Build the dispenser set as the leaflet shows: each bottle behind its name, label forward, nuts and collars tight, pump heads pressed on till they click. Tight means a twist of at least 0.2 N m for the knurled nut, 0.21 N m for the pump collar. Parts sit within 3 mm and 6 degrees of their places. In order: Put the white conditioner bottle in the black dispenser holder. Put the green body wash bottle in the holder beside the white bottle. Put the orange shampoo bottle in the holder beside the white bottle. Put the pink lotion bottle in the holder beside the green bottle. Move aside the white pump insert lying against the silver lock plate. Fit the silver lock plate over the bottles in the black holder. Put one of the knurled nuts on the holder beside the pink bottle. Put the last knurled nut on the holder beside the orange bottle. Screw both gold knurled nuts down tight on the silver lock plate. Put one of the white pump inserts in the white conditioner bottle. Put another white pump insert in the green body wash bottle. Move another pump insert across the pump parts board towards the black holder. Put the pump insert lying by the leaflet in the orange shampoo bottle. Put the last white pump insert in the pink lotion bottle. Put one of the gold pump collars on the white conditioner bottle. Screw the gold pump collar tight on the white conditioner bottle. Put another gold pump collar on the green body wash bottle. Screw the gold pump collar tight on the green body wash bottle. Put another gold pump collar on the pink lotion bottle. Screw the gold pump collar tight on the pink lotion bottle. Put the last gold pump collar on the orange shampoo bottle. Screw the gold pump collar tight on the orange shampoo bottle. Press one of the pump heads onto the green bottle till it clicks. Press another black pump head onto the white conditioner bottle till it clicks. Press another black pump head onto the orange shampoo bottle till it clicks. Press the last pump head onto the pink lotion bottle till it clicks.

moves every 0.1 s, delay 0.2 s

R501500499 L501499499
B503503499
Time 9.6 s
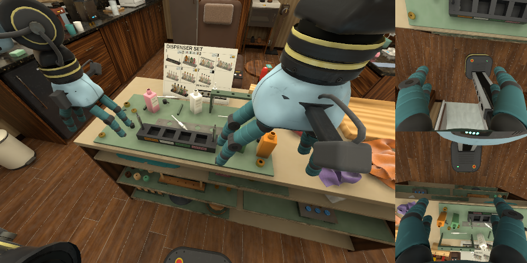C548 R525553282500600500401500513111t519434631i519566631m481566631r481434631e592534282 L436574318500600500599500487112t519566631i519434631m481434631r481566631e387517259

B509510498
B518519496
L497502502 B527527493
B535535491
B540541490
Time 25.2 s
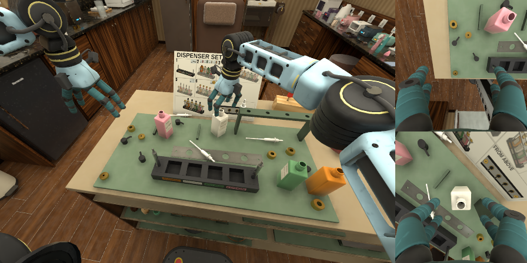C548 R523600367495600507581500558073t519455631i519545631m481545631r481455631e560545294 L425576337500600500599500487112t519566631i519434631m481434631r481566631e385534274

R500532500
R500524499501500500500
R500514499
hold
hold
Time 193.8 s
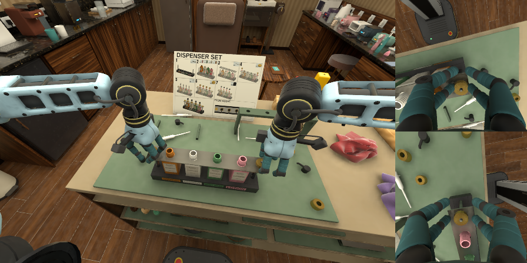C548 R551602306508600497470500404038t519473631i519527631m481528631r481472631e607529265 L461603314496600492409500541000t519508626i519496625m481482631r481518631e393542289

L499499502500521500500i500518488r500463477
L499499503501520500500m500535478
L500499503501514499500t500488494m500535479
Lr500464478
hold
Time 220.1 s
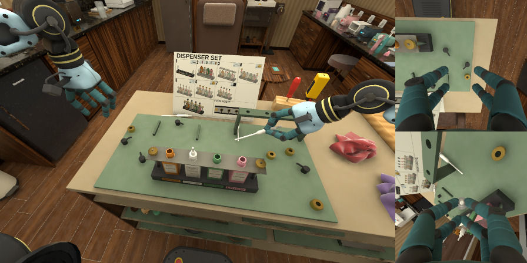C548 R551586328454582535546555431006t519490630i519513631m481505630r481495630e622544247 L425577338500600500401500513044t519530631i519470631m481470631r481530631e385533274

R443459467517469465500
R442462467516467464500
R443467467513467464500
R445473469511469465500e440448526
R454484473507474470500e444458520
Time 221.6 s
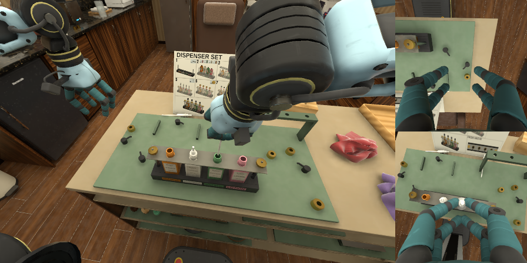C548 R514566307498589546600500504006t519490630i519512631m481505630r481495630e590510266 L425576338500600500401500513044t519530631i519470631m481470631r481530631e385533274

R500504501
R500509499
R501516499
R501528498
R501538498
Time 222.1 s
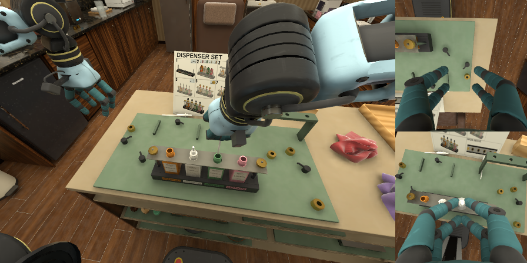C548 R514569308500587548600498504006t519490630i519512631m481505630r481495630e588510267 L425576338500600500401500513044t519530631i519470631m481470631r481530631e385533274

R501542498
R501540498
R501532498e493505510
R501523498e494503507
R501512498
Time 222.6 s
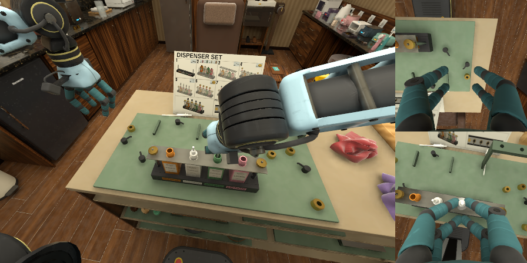C548 R514586308500587548600498504006t519490630i519512631m481505630r481495630e586514272 L425576338500600500401500513044t519530631i519470631m481470631r481530631e385533274

Rt500512495i500477488m500481489r500519489
Rt500507497i500484493m500488494r500512494
R501500499t500505498i500487495m500491496r500509496
Rt500506498
Ri500488495
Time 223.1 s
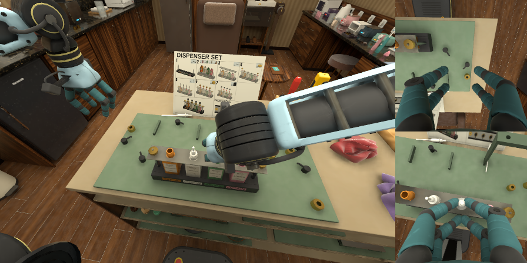C548 R514589308500587548600498504007t519489630i519512631m481506630r481495630e585514273 L425576338500600500401500513044t519530631i519470631m481470631r481530631e385533274

hold
hold
hold
R502500499
hold
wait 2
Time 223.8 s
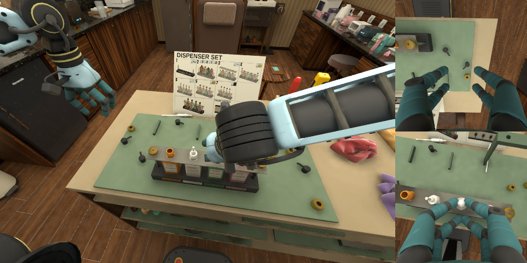C548 R514589308500587548600498504007t519489631i519512631m481506630r481494630e585514273 L425576338500600500401500513044t519530631i519470631m481470631r481530631e385533274

hold
R500501499500500499500
R500504499
R500506499
R501506499
R501506499
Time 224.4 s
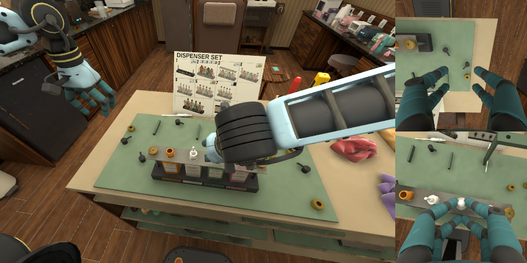C548 R514590308501588548600497504007t519489631i519512631m481506630r481494630e584515274 L425576338500600500401500513044t519530631i519470631m481470631r481530631e385533274

R501506498
R501506498
R501506499
R501506499
R501506499
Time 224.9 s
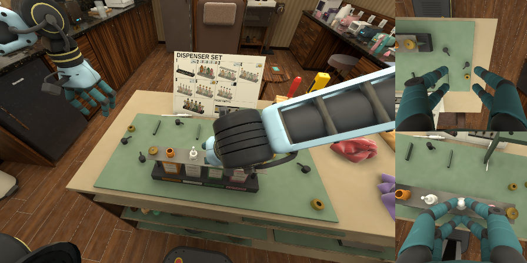C548 R514593308501588548600497504007t519489631i519512631m481506630r481494630e584515275 L425576338500600500401500513044t519530631i519470631m481470631r481530631e385533274

R501506499
R501506499
R501506499
R501506498
R501506498
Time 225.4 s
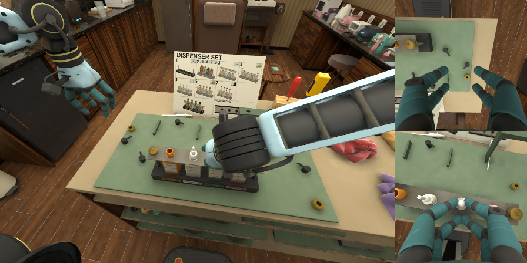C548 R514596309501588548600497504007t519489631i519512631m481506630r481494630e583516276 L425576338500600500401500513044t519530631i519470631m481470631r481530631e385533274

R501506499
R501506499
R501506499
R501506498
R501506498
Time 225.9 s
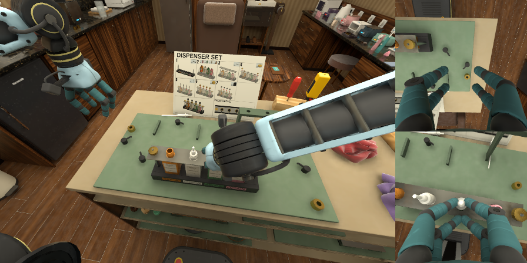C548 R514599308501588548600497504007t519489631i519512631m481506630r481494630e582517277 L425576338500600500401500513044t519530631i519470631m481470631r481530631e385533274

R500505499
R500504499
hold
R501499499t500509496i500485493m500487493r500513493
Rt500510496i500484493
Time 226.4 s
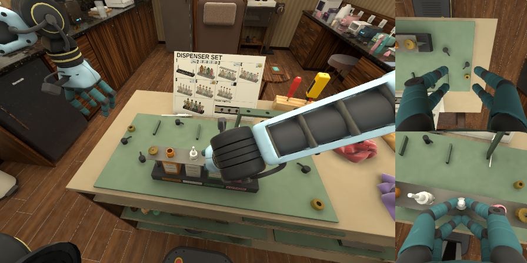C548 R514601309501587549600497504007t519489630i519512631m481506630r481494630e582518278 L425576338500600500401500513044t519530631i519470631m481470631r481530631e385533274

hold
Rm500487493
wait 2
Rt500506498i500489496m500491496r500509496
R501500499500499500500t500501499i500497499m500498499r500502499
Rt500499500i500502500m500502500r500498500
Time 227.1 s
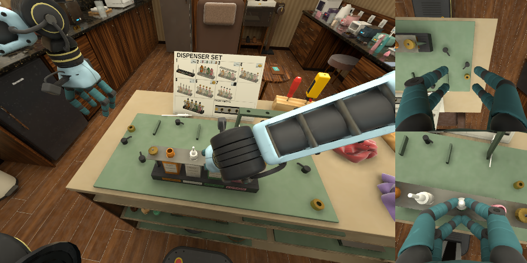C548 R514600308501588548600497504007t519489630i519512631m481506630r481495630e582518278 L425576338500600500401500513044t519530631i519470631m481470631r481530631e385533274

Rt500497500i500504500m500504500r500497500
Rt500494500i500506500m500509500r500491500
Rt500491500i500507499m500510500r500489500
Rt500495501i500503500m500509501
Rr500494501
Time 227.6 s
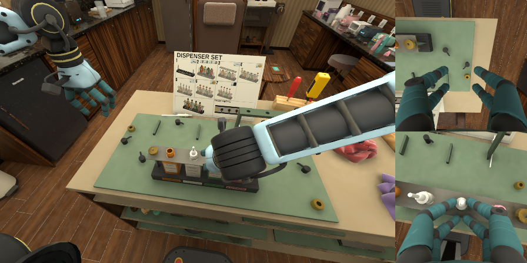C548 R514601309500588548600497505020t519482630i519519631m481514630r481487630e582518278 L425576338500600500401500513044t519530631i519470631m481470631r481530631e385533274

hold
hold
Rr500499500 Lt500502501i500498501m500498501r500502501
Lt500510502i500490502m500490502r500511502
Lt500523502i500477502m500477502r500523502
Lt500527500i500470500m500470500r500531500
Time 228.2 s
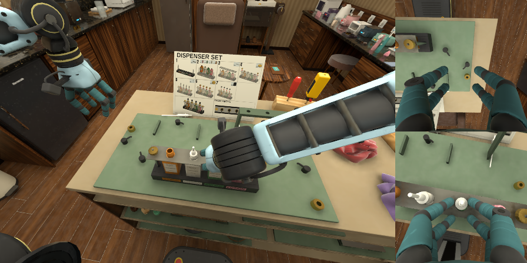C548 R514601309500588548600497505023t519480631i519519631m481519631r481481631e582518278 L425576338500600500401500513051t519534632i519467632m481467632r481533632e385533274

Lt500524498i500474498m500474498r500526498
Lt500514497
Lt500507498
Lr500503499
hold
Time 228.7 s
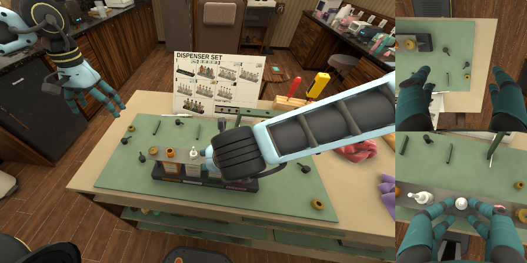C548 R514601309500588548600497505023t519480631i519519631m481519631r481481631e582518278 L425576338500600500401500513112t519565631i519435631m481435632r481564632e385533274

L501492499
L501479499
L501469499
L501465498
L501471498
L501482498
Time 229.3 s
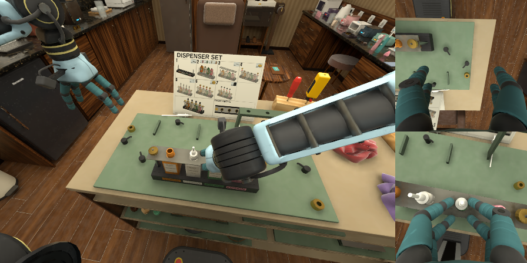C548 R514601309500588548600497505023t519480631i519519631m481519631r481481631e582518278 L425569338500600500401500513112t519566631i519435631m481435631r481566631e387530274

hold
hold
hold
hold
hold
hold
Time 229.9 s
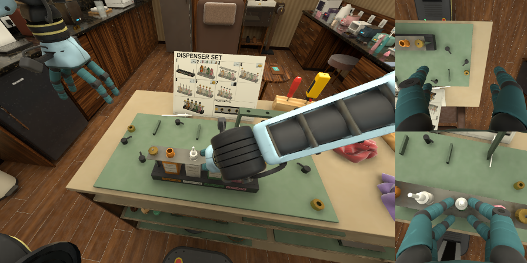C548 R514601309500588548600497505023t519480631i519519631m481519631r481481631e582518278 L425564338500600500401500513112t519566631i519435631m481435631r481566631e387529274

L502499498
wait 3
R502489493t500495500i500506500m500506500r500494500 L501499499t500494500i500506500m500505500r500494500
R505478488t500490500i500511500m500511500r500489500 Lt500488500i500512500m500511500r500488500
R518469486498500500500 Lt500488500i500511500m500511500r500488500
R535467489494500500500i500506500r500494500 Lt500489500i500511500m500510500r500489500
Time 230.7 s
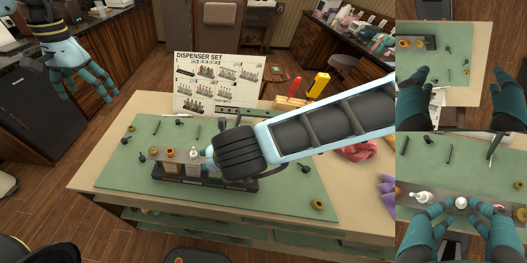C548 R515596306500588548600497505036t519473632i519526631m481526631r481474631e584517276 L426564338500600500401500513099t519557631i519443632m481442632r481558632e388529274

R553473497491500500500 Lt500489499i500510499m500510499r500489499
R565480504489500500500 Lt500489494i500511497m500510499r500489496
R571485508488500500500e558527456 Lt500488488i500511491m500510494r500489490
R572487509487500500500 Lt500484483i500515484m500512487r500483482
R571487509487500499500 Lt500486486i500515484m500516483r500485485
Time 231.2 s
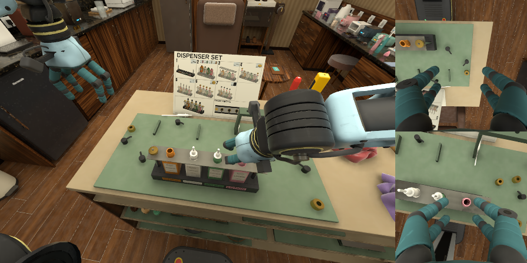C548 R538587307499593536600498506043t519470631i519530631m481530631r481470631e606522261 L425564338500600500401500513063t519538623i519459626m481457629r481540625e387529274

R572488509487501499500 Lt500490490i500512487m500513485r500489488
R572488509487501499500 Lt500492494i500509491m500510489r500492492
R573488509488501499500 Lt500491497i500508495m500508493r500492495
R573488509488500499500e511514480 Lt500491499i500509497m500508496r500491497
R572488509488500499500 Lt500495500i500508499m500510498r500494499
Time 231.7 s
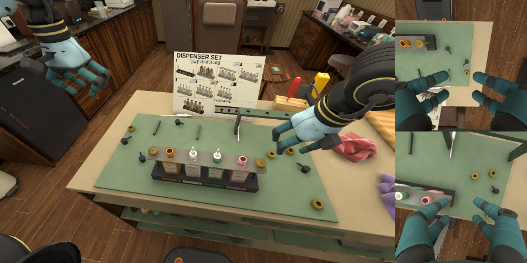C548 R565582310499598520600500506043t519470631i519530631m481530631r481470631e620535246 L425564338500600500401500513030t519522609i519475610m481474611r481524610e387529274

R568488509488500499500 Lt500497500m500506499r500495500
R562489508489500499500 Lt500499500i500501500m500503500r500499500
R551491506491500499500 Lt500497499i500503498m500502498r500497498
R538494504493500498500 Lt500500501i500501500m500502500r500498500
R523496502 Lt500501500
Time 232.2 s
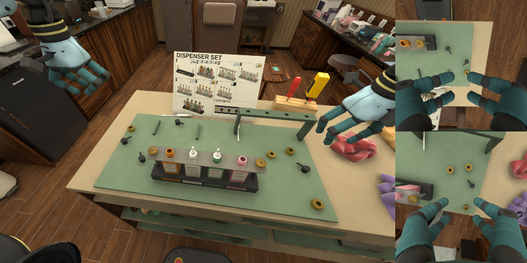C548 R592577314498600504600501506043t519470631i519530631m481530631r481470631e622538242 L425564338500600500401500513017t519516609i519483609m481482609r481517609e387529274

R511498500
hold
hold
hold
hold
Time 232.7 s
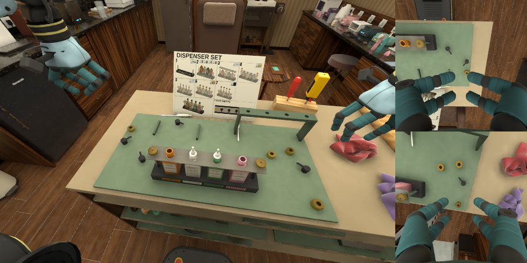C548 R598576315500600501600500506043t519470631i519530631m481530631r481470631e622537243 L425564338500600500401500513017t519516609i519484609m481484609r481516609e387529274

hold
L499500499
R499499499
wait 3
R500500499 B500500499
B499501492
B498503480
B496505465
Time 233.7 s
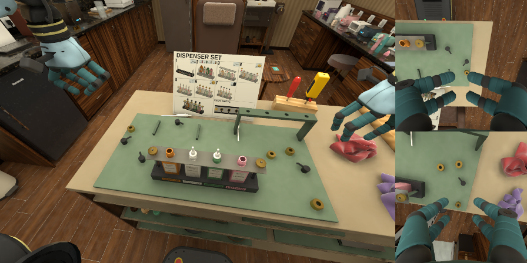C548 R598576315500600501600500506043t519470631i519530631m481530631r481470631e622537243 L425564338500600500401500513017t519516609i519484609m481484609r481516609e387529274

B494507451
B493509440
B493510433
B492511429
B492511427
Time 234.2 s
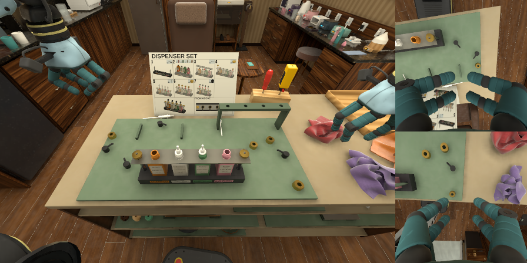C548 R598576315500600501600500506043t519470631i519530631m481530631r481470631e622537243 L425564338500600500401500513017t519516609i519484609m481484609r481516609e387529274

B492510429
B493509434
B493509442
B495507453
B496505466
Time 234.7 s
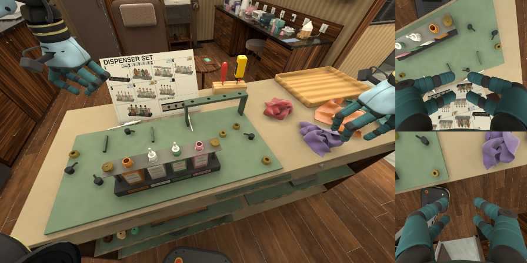C548 R598576315500600501600500506043t519470631i519530631m481530631r481470631e621537243 L425564338500600500401500513017t519516609i519484609m481484609r481516609e387529275

B498503481
hold
hold
hold
hold
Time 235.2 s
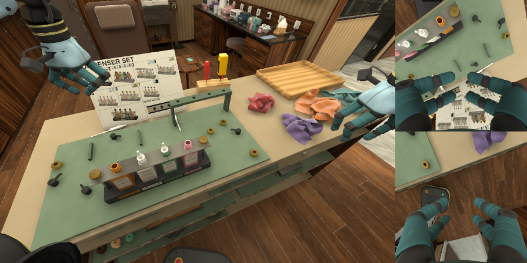C548 R598576315500600501600500506043t519470631i519530631m481530631r481470631e622537243 L425564338500600500401500513017t519516609i519484609m481484609r481516609e387529274

hold
L508509502500499500500
L518521506500497500500
L530535511500495500500
L539545515501493500500
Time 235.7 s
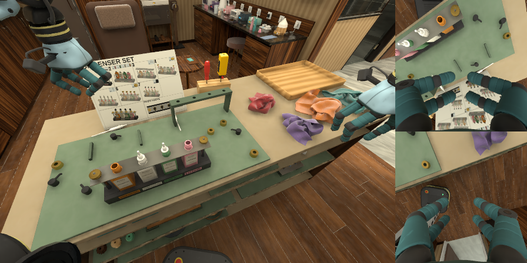C548 R598576315500600501600500506043t519470631i519530631m481530631r481470631e622537243 L428566339500600500401500512017t519517609i519484609m481484609r481516609e388529276

L545552517501492500500
L547555517501491499500
L548557517501491499500e530503532
L548557517502491499500e534505533
L548558518502491499500e538509534
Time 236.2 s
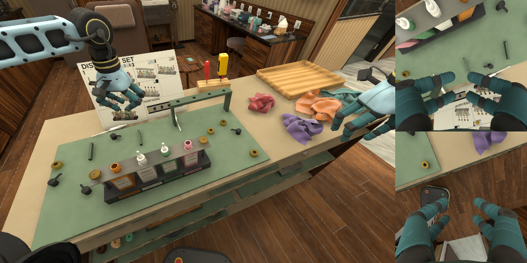C548 R598576315500600501600500506043t519470631i519530631m481530631r481470631e622537243 L448590347499600500400499499017t519517609i519484609m481484609r481516609e397529287

L549557518502492499500
L549557518502492499500
L548557518502492499500
L546555517502492499500
L543551515502492499500
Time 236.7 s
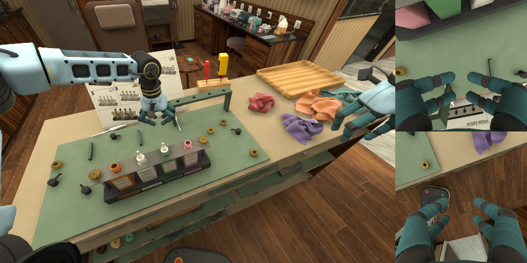C548 R598576315500600501600500506043t519470631i519530631m481530631r481470631e621537243 L466612354499600500401499488017t519517609i519484609m481484609r481516609e415535302

L535541512502493499500
L527531509502495499500
L516518505
hold
hold
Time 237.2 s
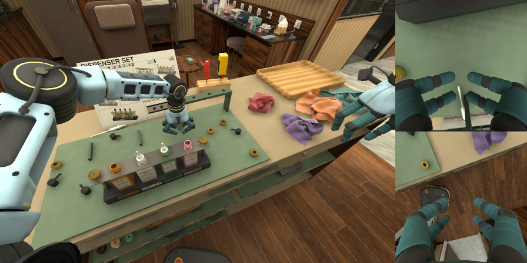C548 R598576314500600501600500506043t519470631i519530631m481530631r481470631e621537243 L480629360499600501402499479017t519517609i519484609m481484609r481516609e430545308

hold
L499500499500500499500
hold
hold
L498506504500498500500
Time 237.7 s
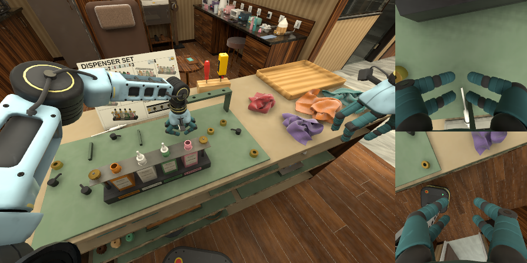C548 R598576315500600501600500506043t519470631i519530631m481530631r481470631e621537243 L481630360499600502402500479017t519517609i519484609m481484609r481516609e431545309

L496512508500497500500
L495518512500496500500
L495520513500497499500
L495518512
L495514509
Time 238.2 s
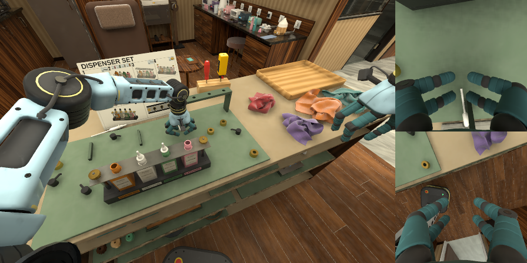C548 R598576315500600501600500506043t519470631i519530631m481530631r481470631e621537243 L480636364500600501403500475017t519517609i519484609m481484609r481516609e433550309

L496508505501499500500
hold
hold
hold
hold
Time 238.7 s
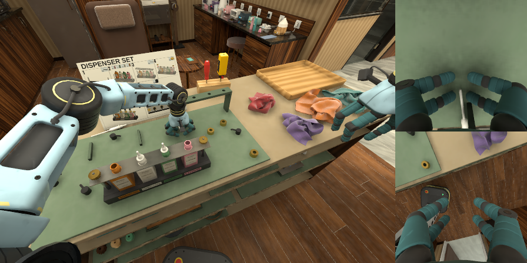C548 R598576314500600501600500506043t519470631i519530631m481530631r481470631e621537243 L479639366500600501404500474017t519517609i519484609m481484609r481516609e435553310

L499500500
L499501500
L500502499
L500502498
L499502499
L499503499
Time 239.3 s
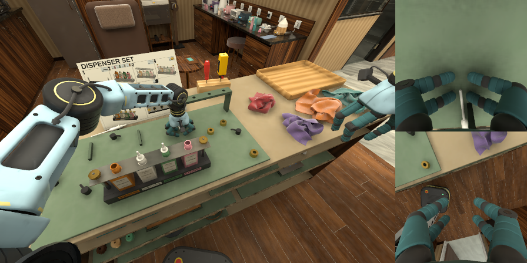C548 R598576314500600501600500506043t519470631i519530631m481530631r481470631e621537243 L479639367500600501404500474017t519517609i519484609m481484609r481516609e435554310

hold
L499499499
Lt500499501
hold
hold
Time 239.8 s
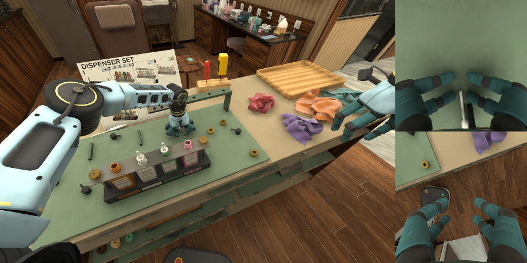C548 R598576315500600501600500506043t519470631i519530631m481530631r481470631e621537243 L479639367500600501404500474016t519516609i519484609m481484609r481516609e435554310

hold
hold
Lt500495500i500505500m500505500r500495500
hold
Lt500495500i500505500m500505500r500495500
Lt500495500i500505500m500505500r500495500
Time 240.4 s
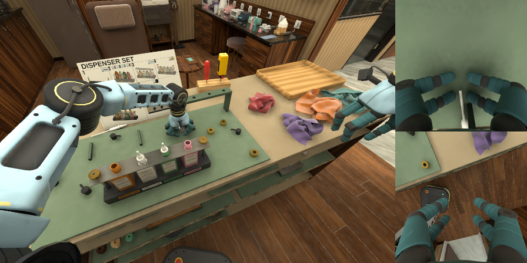C548 R598576315500600501600500506043t519470631i519530631m481530631r481470631e621537243 L479639367500600501404500474011t519513609i519486609m481486609r481514609e435554310

Lt500495500i500505500m500505500r500495500
L499500499t500495500i500505500m500505500r500495500
Li500505500m500505500r500496500
L499501499t500498498i500504497m500504497r500496497
hold
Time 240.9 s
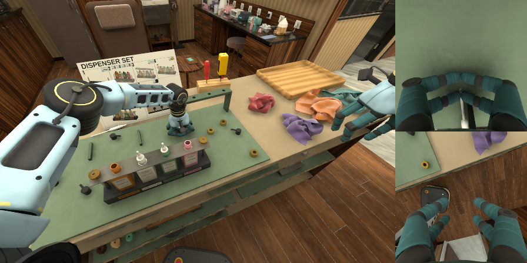C548 R598576314500600501600500506043t519470631i519530631m481530631r481470631e621537243 L479639367500600501404500474000t519506609i519492609m481493609r481507609e435554310

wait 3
Lt500497498i500504497m500504497r500496497
hold
Li500505497m500505497r500495497
L499501499t500497497i500505496m500506496r500495496
Li500506496r500494496
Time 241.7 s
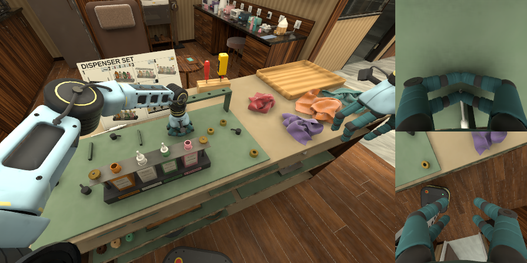C548 R598576315500600501600500506043t519470631i519530631m481530631r481470631e621537243 L479640367500600502404500474000t519505608i519494608m481494608r481506608e435554310

Lt500496497i500506495m500507495r500493495
Li500507495
Lt500495497i500507494m500508494r500492494
Li500508494
Lt500495496m500509493r500491493
L499500499t500495496i500509493
L499499499m500510492r500490492
L499497499t500494496i500510492
L499496499502501501500t500494495m500511491r500489491
L499495498504502501500t500493495i500511491m500511491
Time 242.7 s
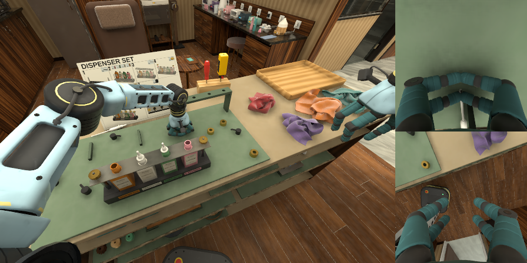C548 R598576315500600501600500506043t519470631i519530631m481530631r481470631e621537243 L479640367500600502404500473000t519505607i519494608m481494608r481506608e435554310

L499496497506503502500m500512490r500488490
L499496497506503501500t500493494i500511490
L499497497506502501500i500512490m500513489r500487489
L498497499505502501500
Lt500493494
